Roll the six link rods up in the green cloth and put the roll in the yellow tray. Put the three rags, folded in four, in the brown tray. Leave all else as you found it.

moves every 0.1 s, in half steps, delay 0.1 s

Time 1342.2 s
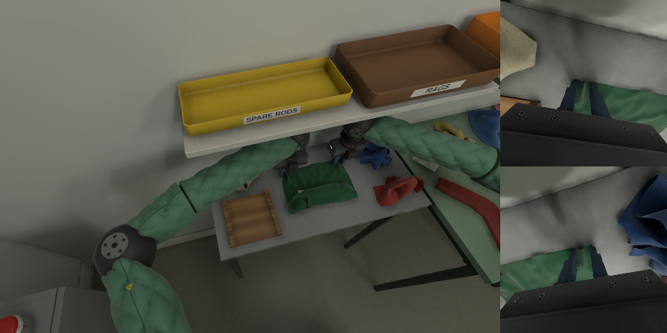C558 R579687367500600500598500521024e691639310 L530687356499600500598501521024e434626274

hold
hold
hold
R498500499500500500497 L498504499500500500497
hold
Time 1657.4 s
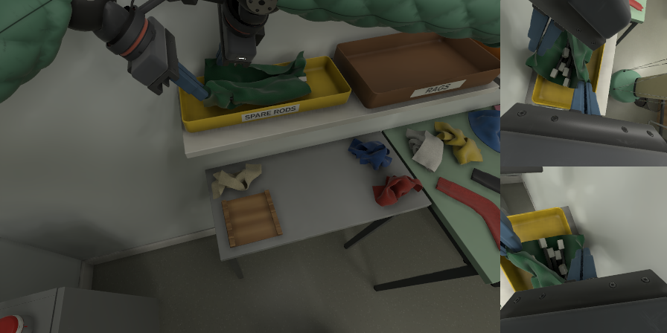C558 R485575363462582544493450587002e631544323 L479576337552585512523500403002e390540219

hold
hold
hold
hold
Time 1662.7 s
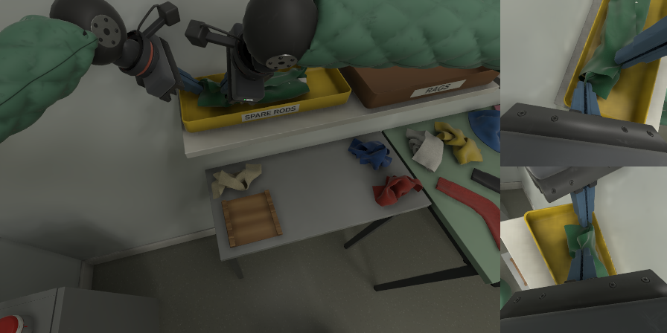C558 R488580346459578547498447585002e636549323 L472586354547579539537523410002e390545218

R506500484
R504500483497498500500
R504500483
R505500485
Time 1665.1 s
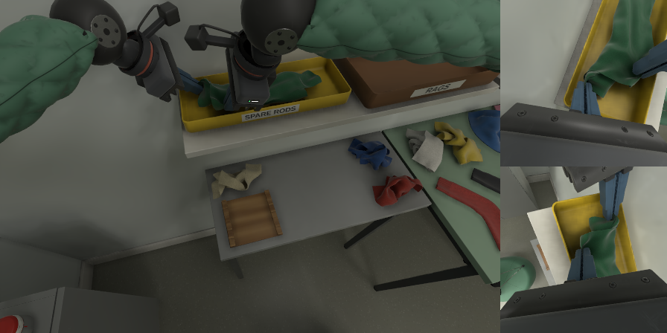C558 R489584338464590523486470594002e634550322 L472586354546579539537523410002e390545218

R504500498
hold
hold
hold
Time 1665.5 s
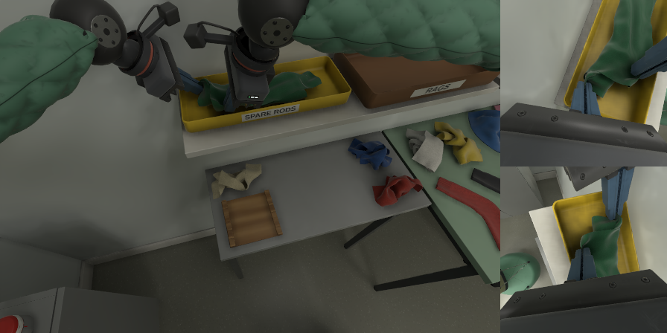C558 R489585338465591520484474595002e634551322 L472586354547579539537523410002e390545218

hold
hold
hold
hold
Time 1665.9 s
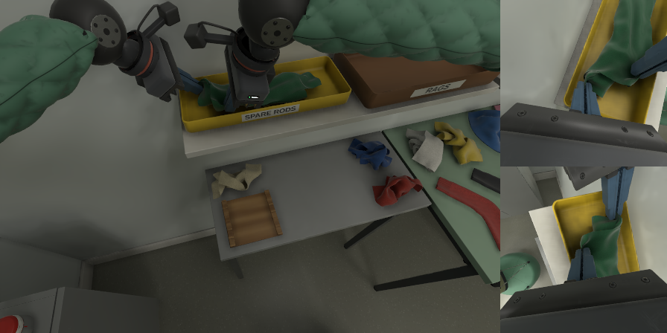C558 R489585338465591520485474595002e634551322 L472586354547579539537523410002e390545218

hold
hold
hold
hold
hold
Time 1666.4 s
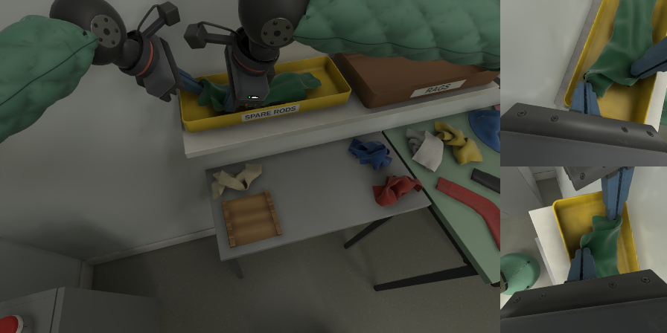C558 R489585338465591520485474595002e634551322 L472586354547579539537523410002e390545218

hold
R501500498494498498500
R503504500488496495500
R503508500484494494500
R501510498481494491500
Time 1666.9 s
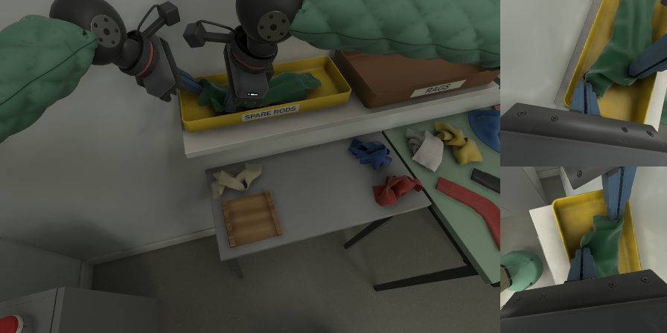C558 R489586338467594513482481596002e633551322 L472586354547579539537523410002e390545218

R501510498481494491500
R501508498481494491500
R504506498485496495500
R504502498490496496500
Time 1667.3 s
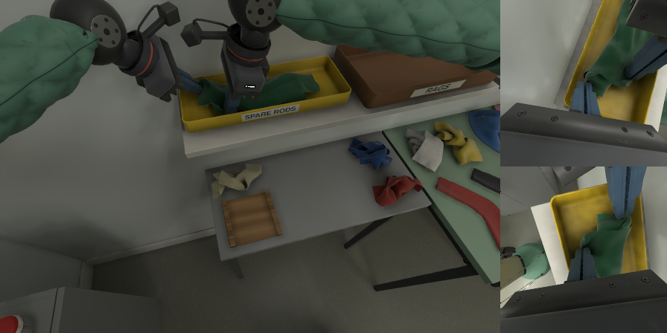C558 R489589338472596499477494597002e629553322 L472586354547579539537523410002e390545218

R504500498
R503498497498500499510
R504498495500500500505
hold
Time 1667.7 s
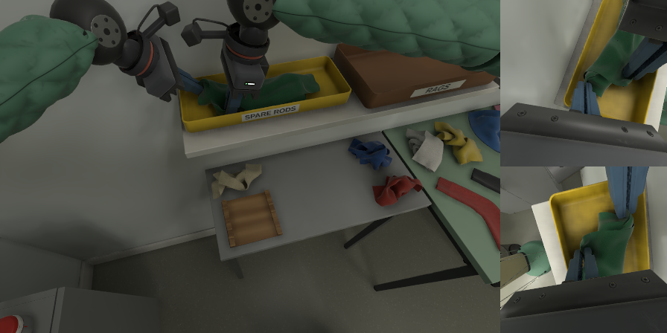C558 R489589338473596497476496597012e629553322 L472586354547579539537523410002e390545218

R503498497
R502498494500500500506
hold
R502496494500500500507
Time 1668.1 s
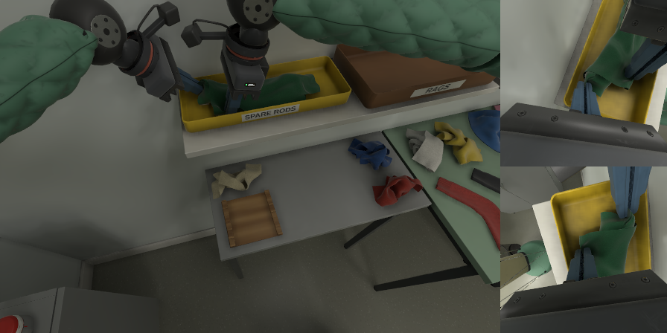C558 R489589338473596497476496597004e629553322 L472586354547579539537523410002e390545218

R504496495
R504496495
Re489496501
hold
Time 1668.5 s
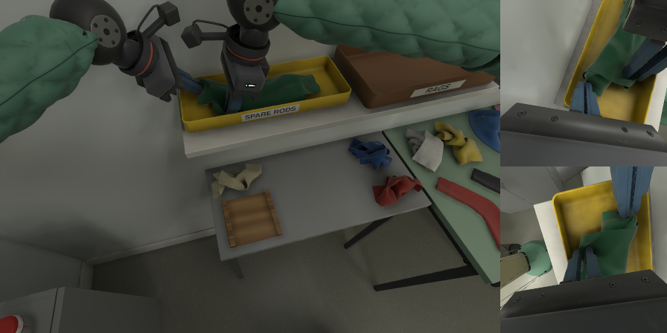C558 R489589337473596497476497597011e629553322 L472586354547579539537523410002e390545218

hold
hold
hold
R504490498
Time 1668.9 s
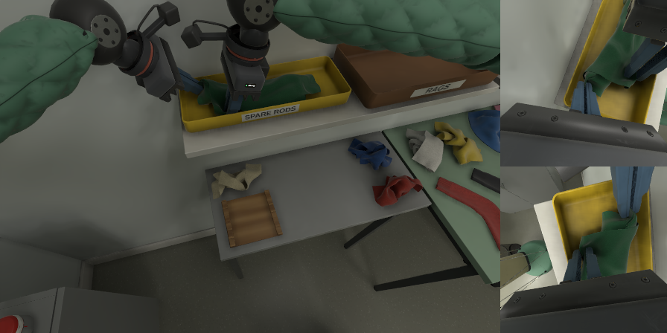C558 R489589337473596497476497597011e629552322 L472586354547579539537523410002e390545218

R505482497
R508476497
R508474497
R510472498
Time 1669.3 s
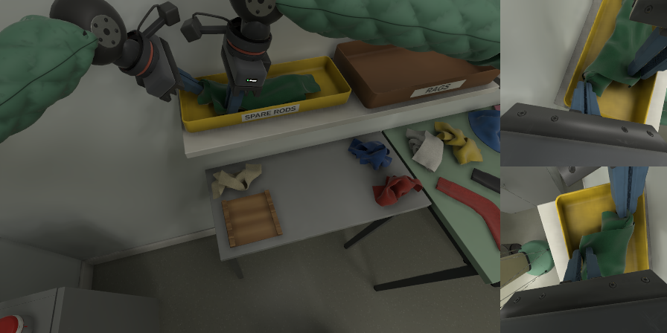C558 R490585337473596497476496597011e630550322 L472586354547579539537523410002e390545218

R511472496
R513472498
R513472498500500500503
R519470503503502500500
